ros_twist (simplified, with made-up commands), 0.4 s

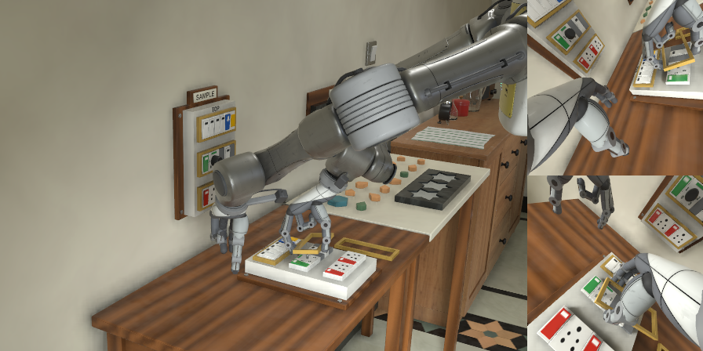R 512 96 76, -14 9 -99, 99 -5 -15, 54, tips 13 15 134, 26 85 135, 7 85 136, -11 44 64. L 640 249 100, 0 0 -100, -50 87 0, 83, tips 10 -1 134, 25 -101 136, 7 -100 136, -11 -44 71. Camera 269 1413 647, 25 -92 -29, -96 -26 2

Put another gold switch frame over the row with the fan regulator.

right_twist: {linear: {x: 0.000, y: -0.001, z: 0.028}, angular: {x: 0.00, y: 0.00, z: 0.00}}
right_gripper: {position: 0.039}
right_thumb: {thumb_x: 0.000, thumb_y: 0.000, thumb_z: 0.000}
right_index: {index_x: 0.000, index_y: 0.000, index_z: 0.000}
right_middle: {middle_x: 0.000, middle_y: 0.000, middle_z: 0.000}
right_ring: {ring_x: 0.000, ring_y: 0.002, ring_z: -0.005}
left_twist: {linear: {x: 0.000, y: 0.000, z: 0.000}, angular: {x: 0.00, y: 0.00, z: 0.00}}
left_gripper: {position: 0.084}
left_thumb: {thumb_x: 0.000, thumb_y: 0.000, thumb_z: 0.000}
left_index: {index_x: 0.000, index_y: 0.000, index_z: 0.000}
left_middle: {middle_x: 0.000, middle_y: 0.000, middle_z: 0.000}
left_ring: {ring_x: 0.000, ring_y: 0.000, ring_z: 0.000}
